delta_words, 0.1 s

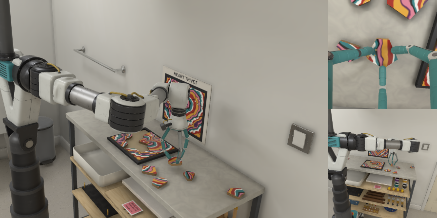R 92 738 1247, 2 100 0, -21 0 98, 40, tips 0 -26 198, 23 13 198, -22 14 199. Base. Camera 792, 2 38 92, 100 -6 0

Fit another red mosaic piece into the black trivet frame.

R left 78 away 38 cw 20 tipleft 1 close 15t500505499i492496498m509494497 B500500500
